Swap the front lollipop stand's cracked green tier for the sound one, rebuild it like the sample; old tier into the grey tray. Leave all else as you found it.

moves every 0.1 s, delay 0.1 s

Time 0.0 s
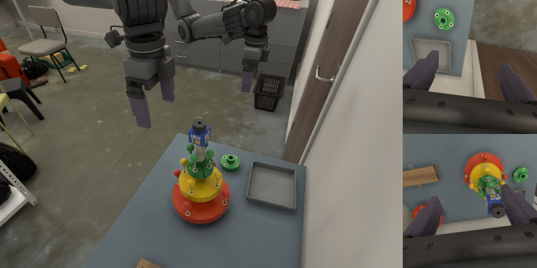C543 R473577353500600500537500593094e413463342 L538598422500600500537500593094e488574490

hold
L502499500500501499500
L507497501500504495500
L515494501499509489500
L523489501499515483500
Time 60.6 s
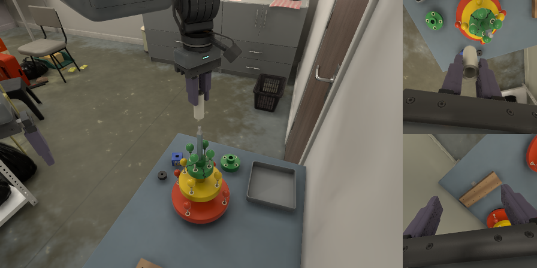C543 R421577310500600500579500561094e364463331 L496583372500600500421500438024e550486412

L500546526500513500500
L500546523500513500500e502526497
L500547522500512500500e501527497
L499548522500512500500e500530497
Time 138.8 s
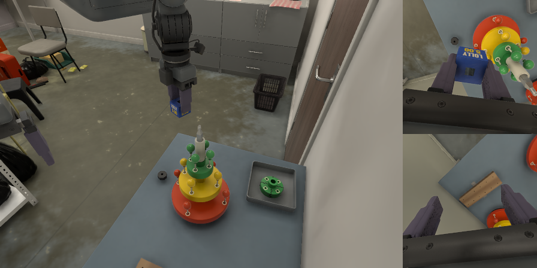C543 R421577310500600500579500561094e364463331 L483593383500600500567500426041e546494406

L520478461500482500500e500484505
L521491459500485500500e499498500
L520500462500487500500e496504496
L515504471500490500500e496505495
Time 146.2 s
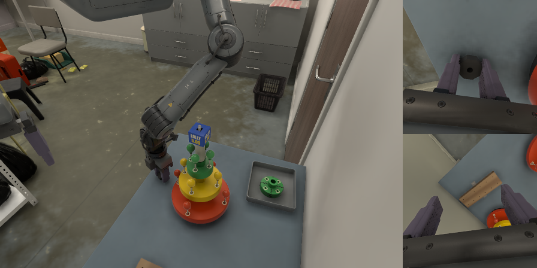C543 R421577310500600500579500561094e364463331 L460675383500600500570500429033e515563411

L501475500500499500500
L504463497500495500500
L507455495501492500500e520482493
L509451494501489500500e519480493
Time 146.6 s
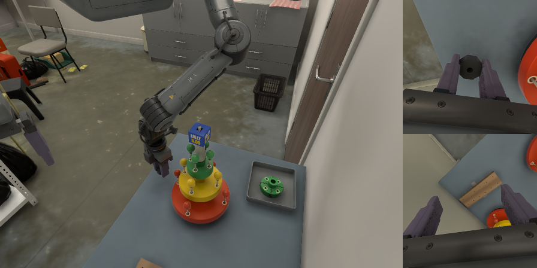C543 R421577310500600500579500561094e364463331 L461665383500600499573499431032e520560411

L510449492500486500500e519479494
L511448492500485500500e517469487
L511449492501484500500e515455480
L511449491501484500500e512447479
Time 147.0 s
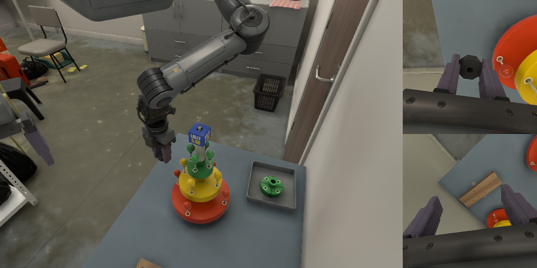C543 R421577310500600500579500561094e364463331 L466640380500600499586500449032e530543404

L511448491501485500500e510443482
L511449493501485500500e509440486
L511449493500485500500e508440491
L511449492500485500500e508443497
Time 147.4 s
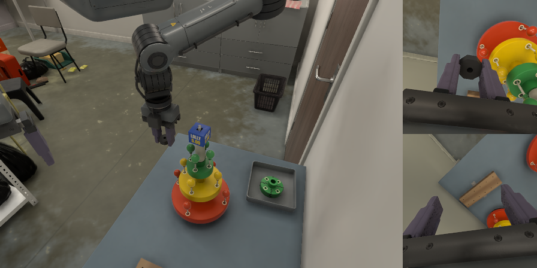C543 R421577310500600500579500561094e364463331 L470620376500600500595500468032e534524399

L512449491501485500500e508449502
L515451489501484500500e508453506
L519456486500483500500e510458510
L525465482500483500500e511469512
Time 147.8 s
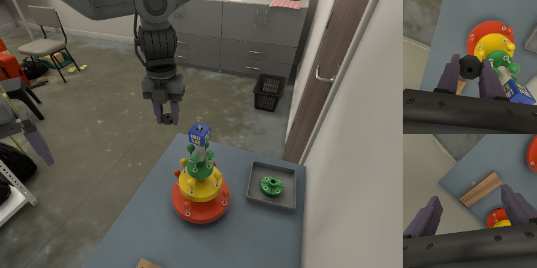C543 R421577310500600500579500561094e364463331 L476597372500600500600500491032e538501399

L530477478500483500500e511477512
L533490476500484500500e509484510
L532499477500487500500e507492507
L525503482500491500500e505500504
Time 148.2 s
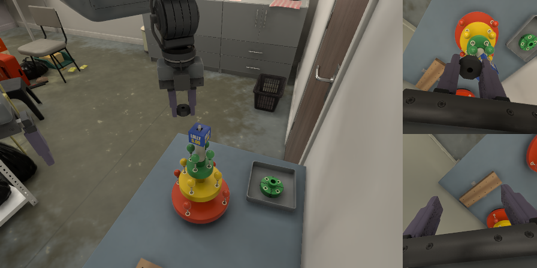C543 R421577310500600500579500561094e364463331 L490586362500600500598500520032e543489405

L517503488500494500500e503502502
L508502494
hold
L500501500
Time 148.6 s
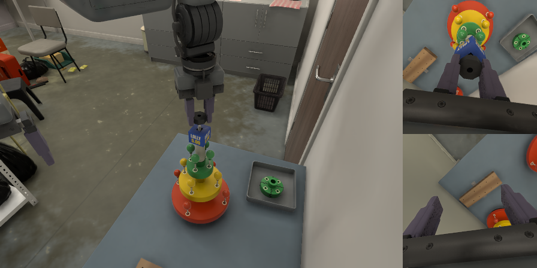C543 R421577310500600500579500561094e364463331 L496587358500600500596500527032e544490406

hold
hold
L500502500
L500504501
